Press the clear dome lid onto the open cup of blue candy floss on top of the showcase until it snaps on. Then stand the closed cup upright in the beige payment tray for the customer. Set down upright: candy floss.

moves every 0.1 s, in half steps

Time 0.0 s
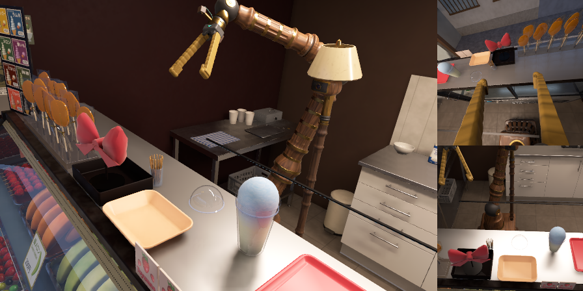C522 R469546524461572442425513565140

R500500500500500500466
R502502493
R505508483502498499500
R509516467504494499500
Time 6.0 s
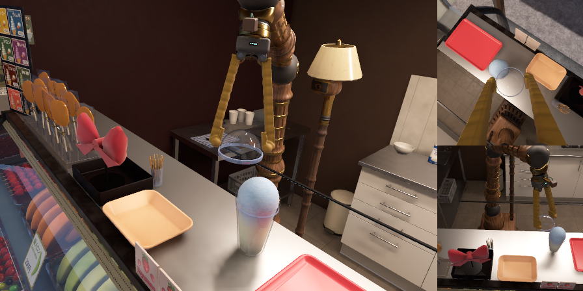C522 R513560396497595470400499507088

R548506423499494498500
R537518439
R522522466497498499500
R510526486
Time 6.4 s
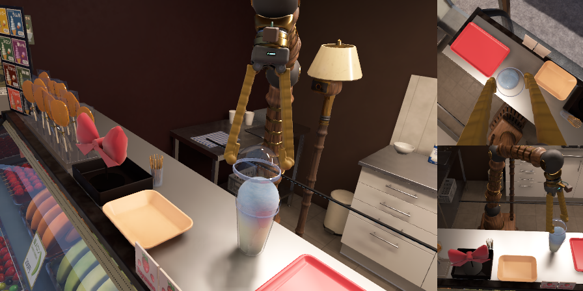C522 R520564385498595470400500505088

R503514497
hold
R500500500
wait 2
R502502495
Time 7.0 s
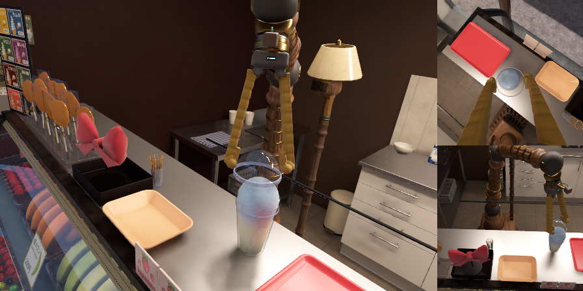C522 R520566385498595469400500505088

R507504489
R510504488
R508502488
R506502493
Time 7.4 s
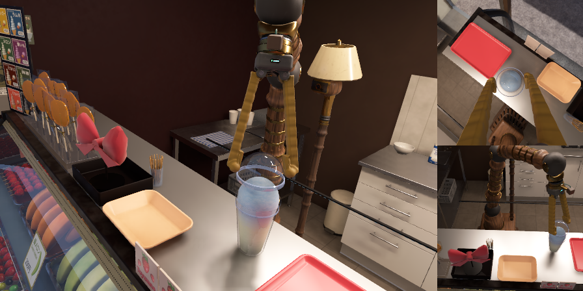C522 R521566383498595469400500505088

hold
R500498500
hold
hold
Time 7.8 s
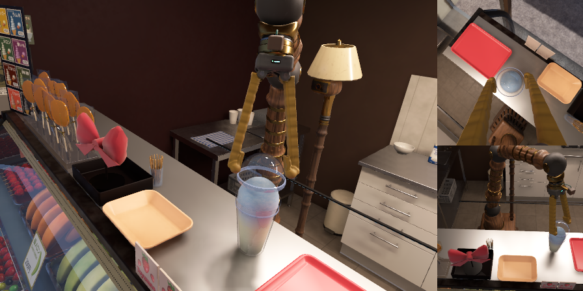C522 R522566382498595469400500505088

hold
R500510500
R498522501
R499536503
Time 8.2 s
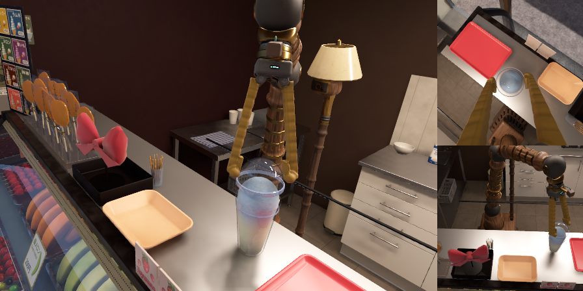C522 R522570382498595469400500505088

R499544503
R500538500
R500526500
R500520500
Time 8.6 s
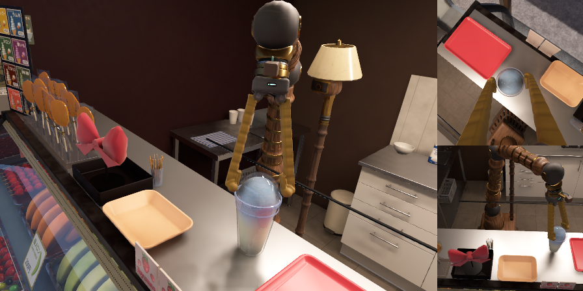C522 R522578383498595469400500505088

R500516500
R500516500
R500520500
R500526500
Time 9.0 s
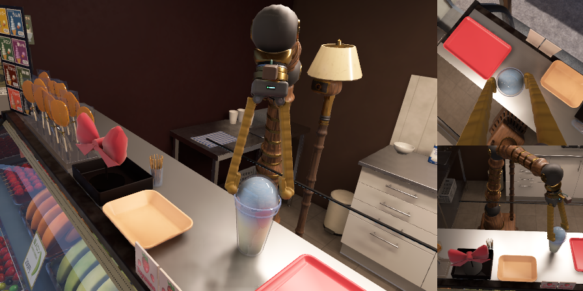C522 R521579383499595469400500505088

R500532500
hold
R501532497
hold
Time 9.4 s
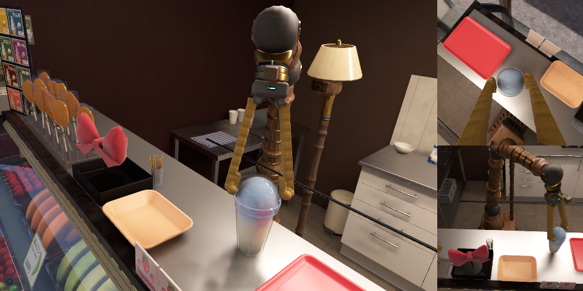C522 R521579383498595468400499505089

hold
R501524497
R501514497
R501498497
R501482497
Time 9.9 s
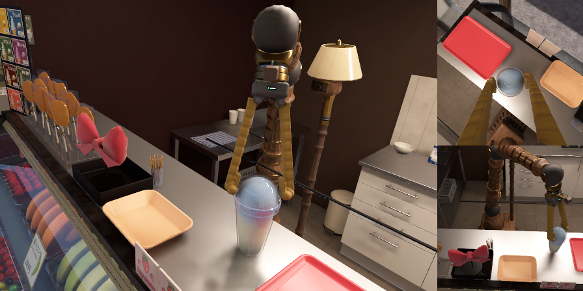C522 R522579383498595469400499505089

R500474500
R500478500
R500488500
hold
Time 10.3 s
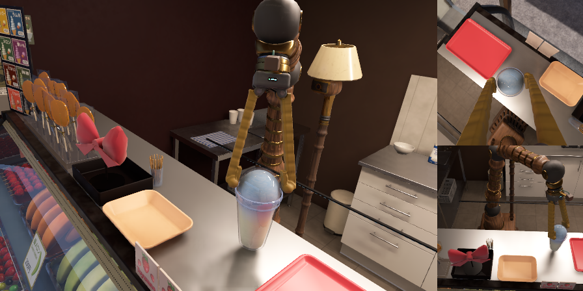C522 R522575382498595469400500505089

hold
R491492503
R479484506
R462474508500502500500
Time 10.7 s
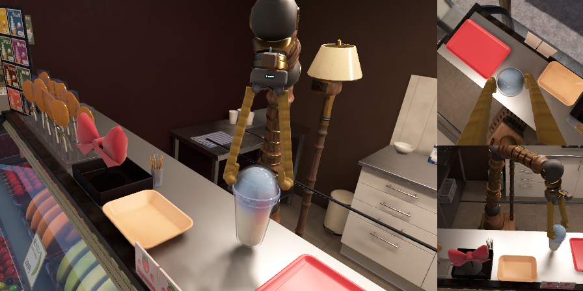C522 R519573383499595469400500505089

R442464511500506500500
R427466516500506500500
R413474519501506502500
R410486521501506502500
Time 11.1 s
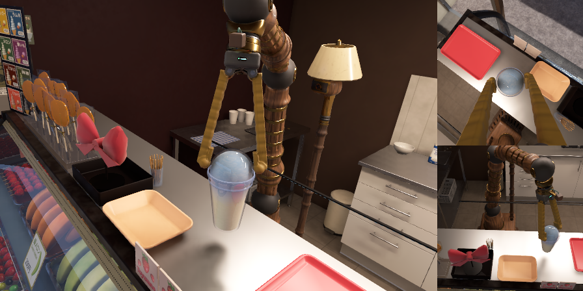C522 R504566387498595469400501509089

R407496519501506502500
R407500519501508502500
R405500520501508502500
R406498522501506502500
